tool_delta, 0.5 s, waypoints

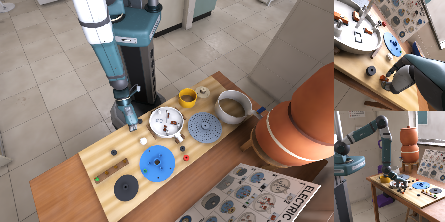R -163 710 337, -18 98 -9, 45 0 -89, 7, tips 16 31 123, 16 62 124, 6 43 73. Base. Camera 748, 1 86 52, 100 -2 0

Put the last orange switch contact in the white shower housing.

R501500504500500500499t499502501i500499500m500500500 B500500500
